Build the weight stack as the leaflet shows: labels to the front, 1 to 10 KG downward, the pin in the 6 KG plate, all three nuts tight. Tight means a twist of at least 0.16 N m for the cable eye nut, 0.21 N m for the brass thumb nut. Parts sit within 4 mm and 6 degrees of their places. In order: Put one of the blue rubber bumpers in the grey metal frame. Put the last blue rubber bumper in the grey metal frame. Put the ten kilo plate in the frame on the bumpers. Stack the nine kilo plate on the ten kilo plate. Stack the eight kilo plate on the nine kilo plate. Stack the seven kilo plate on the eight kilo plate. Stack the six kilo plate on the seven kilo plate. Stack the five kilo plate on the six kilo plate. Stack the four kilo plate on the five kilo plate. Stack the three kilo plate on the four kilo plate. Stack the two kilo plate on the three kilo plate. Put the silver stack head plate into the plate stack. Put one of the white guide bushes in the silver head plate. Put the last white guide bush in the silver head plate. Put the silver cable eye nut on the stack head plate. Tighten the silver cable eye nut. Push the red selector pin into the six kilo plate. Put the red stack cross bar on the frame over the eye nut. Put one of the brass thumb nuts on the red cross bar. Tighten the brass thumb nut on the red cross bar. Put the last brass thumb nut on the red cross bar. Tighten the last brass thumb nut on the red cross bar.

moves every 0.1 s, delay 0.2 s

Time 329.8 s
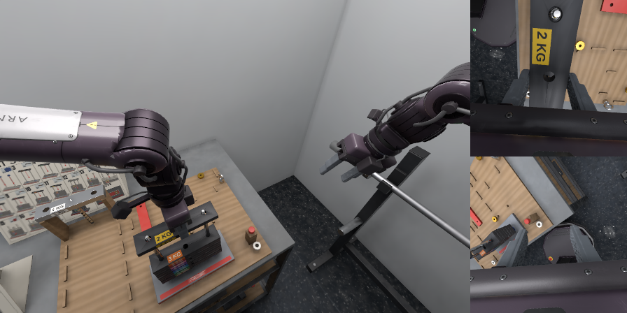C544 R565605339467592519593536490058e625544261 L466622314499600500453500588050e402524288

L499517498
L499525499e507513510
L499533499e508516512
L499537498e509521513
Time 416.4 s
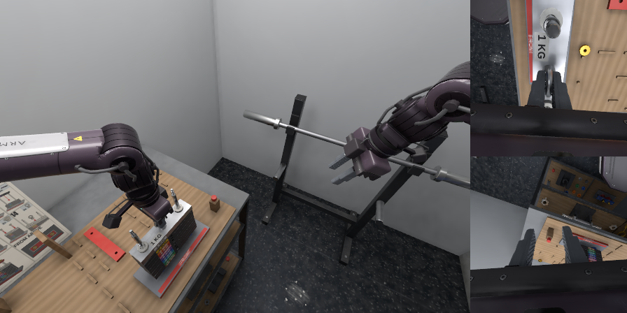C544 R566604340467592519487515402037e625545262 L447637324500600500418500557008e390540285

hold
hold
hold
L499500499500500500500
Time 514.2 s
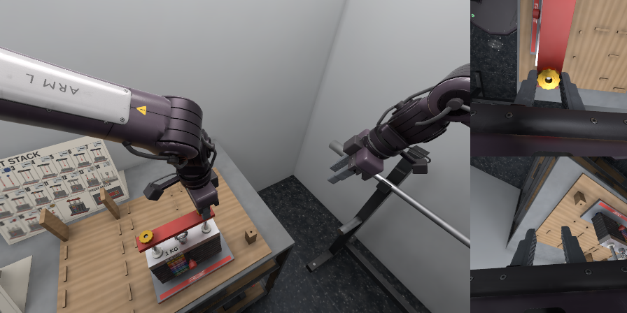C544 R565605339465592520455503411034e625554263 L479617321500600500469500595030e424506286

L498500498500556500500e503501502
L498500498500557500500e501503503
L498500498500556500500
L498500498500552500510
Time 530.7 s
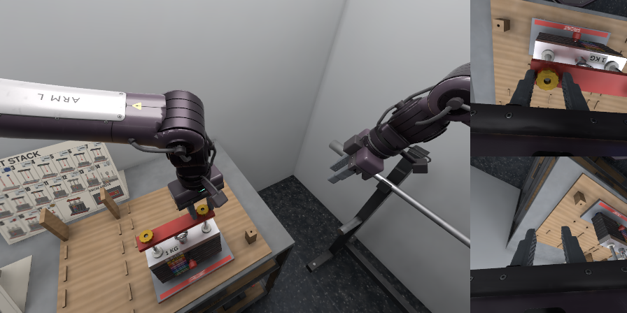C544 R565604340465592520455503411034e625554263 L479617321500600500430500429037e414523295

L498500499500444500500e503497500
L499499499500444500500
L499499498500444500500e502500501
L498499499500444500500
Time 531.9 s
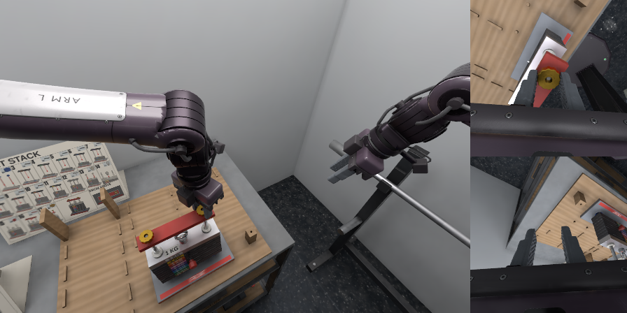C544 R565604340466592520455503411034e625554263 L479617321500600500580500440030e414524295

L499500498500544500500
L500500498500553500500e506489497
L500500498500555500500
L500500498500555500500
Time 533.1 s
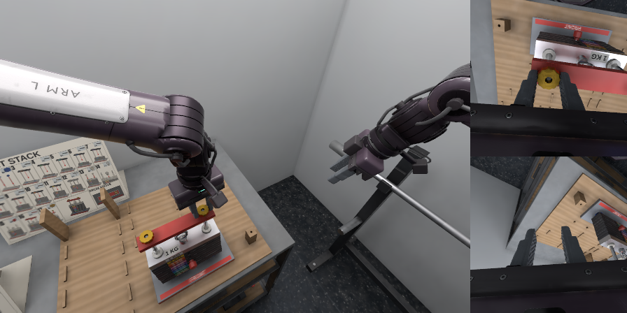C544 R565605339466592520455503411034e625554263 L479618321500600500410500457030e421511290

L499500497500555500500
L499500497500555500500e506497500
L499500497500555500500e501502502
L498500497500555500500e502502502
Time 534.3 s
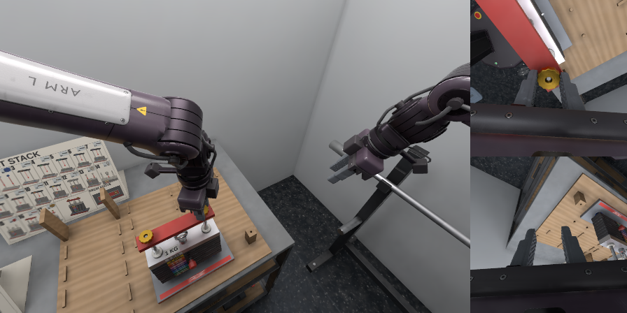C544 R565604340465592520455503411034e625554263 L480618321500600500517500599030e424507287

L497500498500514500500
L497500498500516500500
L498500498500516500500
L498500498500516501500e501503503
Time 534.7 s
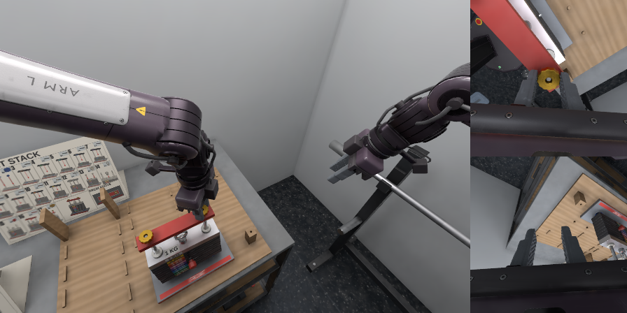C544 R565605340465592520455503411034e625554263 L479618321501600500531500595030e424506287

L498500497500516501500e497507505
L498500497500517500500
L499499498500497500500e503500501
Le504500501
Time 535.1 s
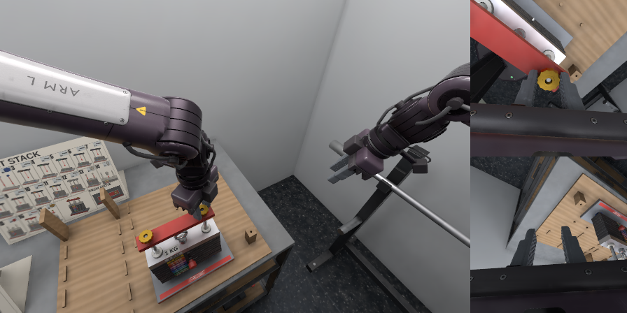C544 R565604340465592520455503411034e625554263 L479618321500600500549500587029e423507287

hold
hold
hold
L499499498500506500500
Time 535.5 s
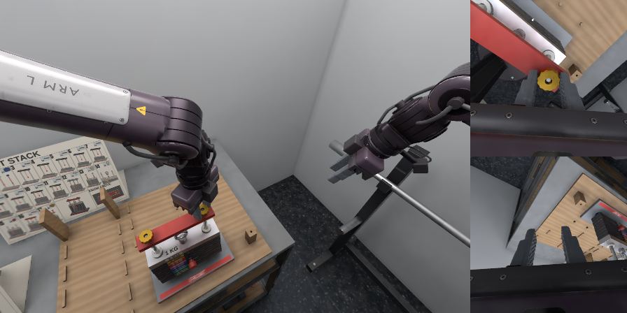C544 R565604339465592520455503411034e625554263 L479617321500600500548500588029e424506287

L499500498500513500500
L499500498500511499500
hold
hold
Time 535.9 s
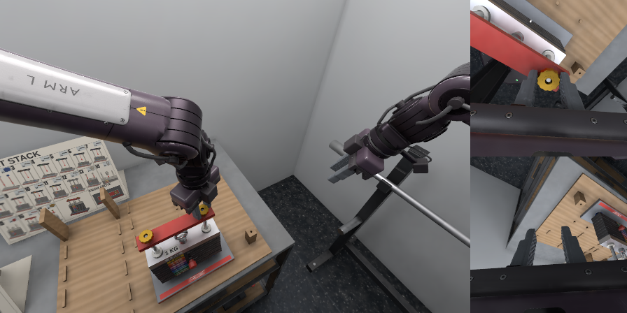C544 R565604340465592520455503411034e625554263 L479617321500600500558499582029e424506286

L499500497499509500500
L499500497499516501500e500505505
L499500497499512501500
hold
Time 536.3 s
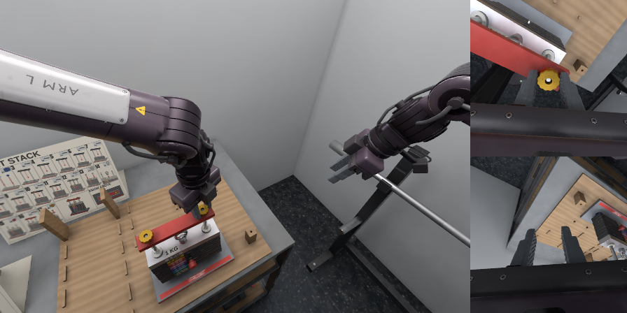C544 R565604340465592520455503411034e625554263 L479617321500600500566500575029e424506287

L499500497500503500500
hold
L499499498500500500500
hold
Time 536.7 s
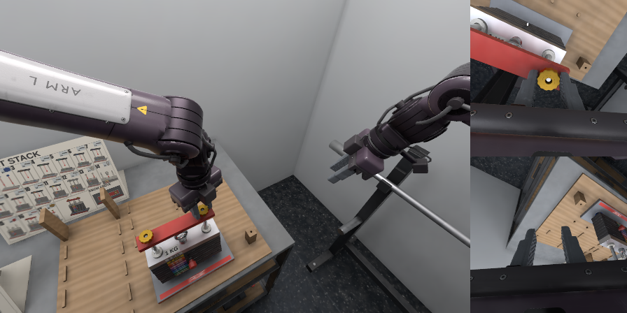C544 R565604339466592520455503411034e625554263 L479617321500600500568500573030e424507287

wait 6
L499499498500500500512
hold
hold
hold
hold
L498493499
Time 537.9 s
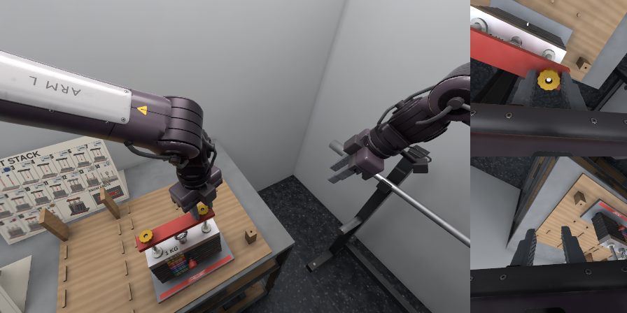C544 R565604340466592520455503411034e625554263 L479617321500600499568500573042e424507287

L495484499500499499500
L490483499500492498500
L483489500500481496500
L479494502500474495500
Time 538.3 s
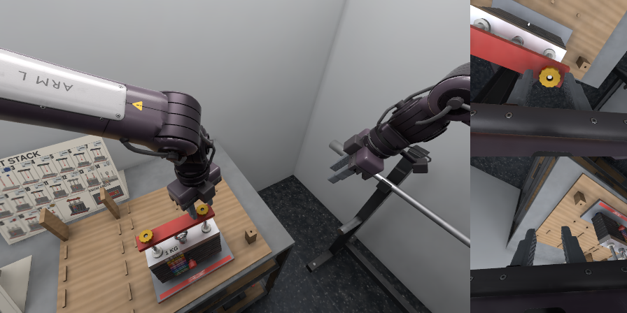C544 R565604340465592520455503411034e625554263 L478613321501600500567500575042e420505284

L477497502500473494500e467515494
L477497502500473494500e465519493
L477497503500474495500
L477497502500474495500
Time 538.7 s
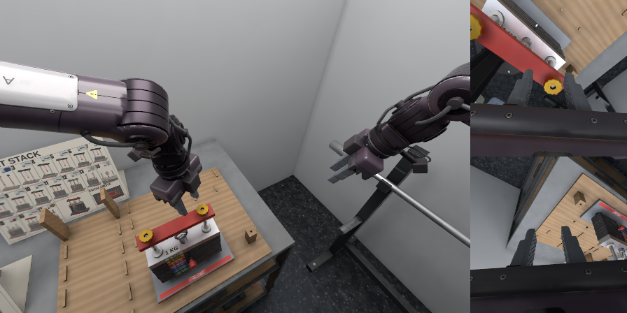C544 R565604340465592520455503411034e625554263 L469611323509600501533496594042e404511281

L477496502500473495500e470521488
L477496502500473495500e472522487
L476497503500474495500
L476497503500474495500
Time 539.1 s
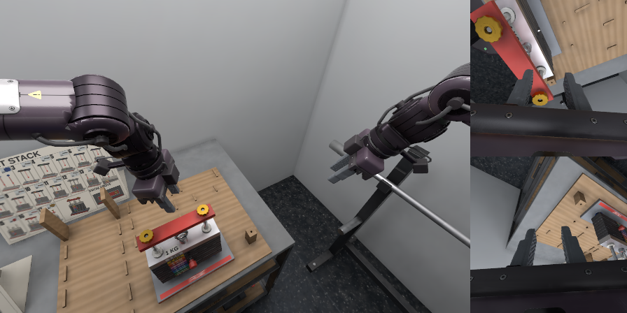C544 R565604340465592520455503411034e625554263 L461609324515599505497495600042e394516276

L477496502499473495500
L477496502498474494500e482517485
L477497502496474493500e483520486
L477497502495474493500
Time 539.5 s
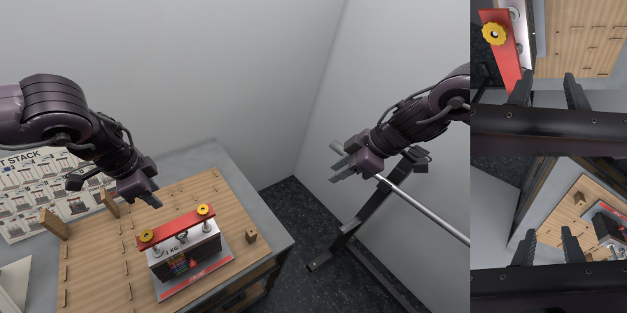C544 R565604340465592520455503411034e625554263 L449608326520597512452499588042e381525266

L477496502496475493500
L477496502496475493500
L477496502496474493500
L478496502495474493500
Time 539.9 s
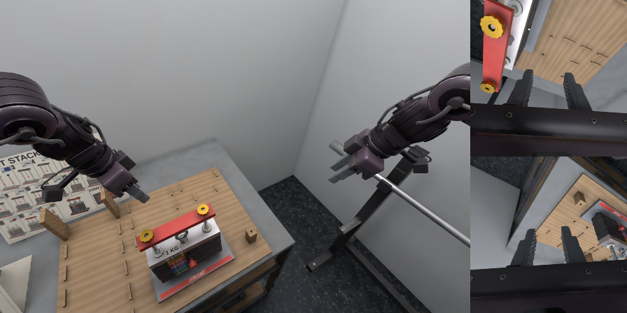C544 R565604340466592520455503411034e625554263 L439606328525596514422511562042e375533258

L478497503495474493500
L477497503496475493500
L477496502496475493500
L480497501496478494500
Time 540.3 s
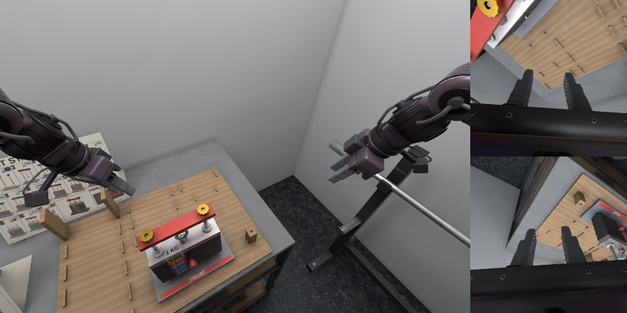C544 R565604340466592520455503411034e625554264 L429605330529594518406525525042e371539251

L484498501497483496500
L491498501498489498500
hold
hold
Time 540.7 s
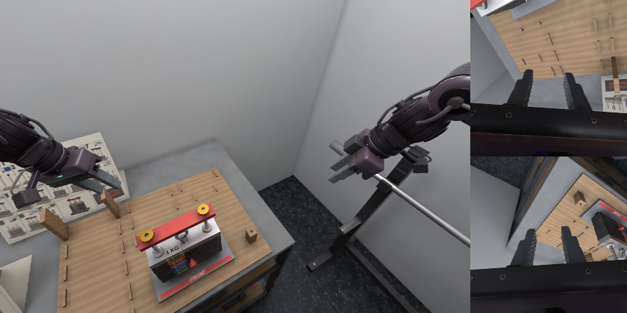C544 R565604340466592520455503411034e626554264 L421604331531592523406533494042e370542248

hold
hold
hold
hold
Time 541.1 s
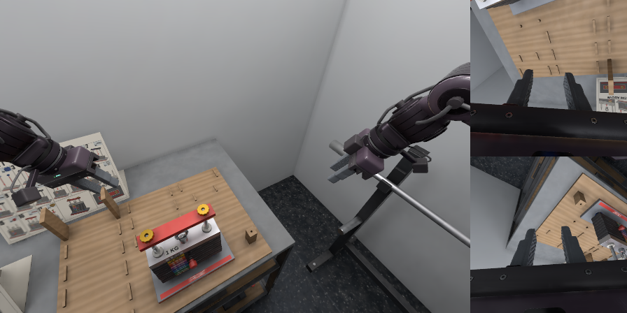C544 R565604340466592520455503411034e625554264 L421604332530593523406533492042e370542247

hold
hold
hold
hold
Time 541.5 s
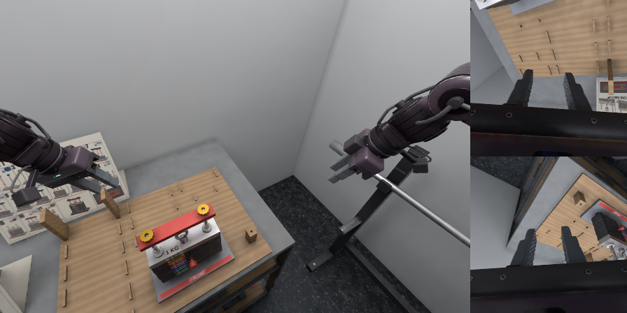C544 R565604340466592520455503411034e626554264 L421604332530593523406533492042e370542248

hold
hold
hold
hold
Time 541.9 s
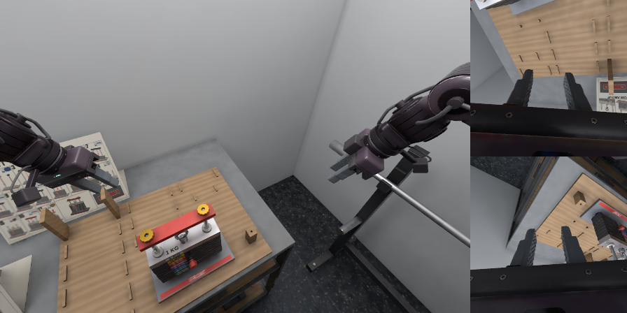C544 R565604340466592520455503411034e625554264 L421604332530593523406533492042e370542248

done
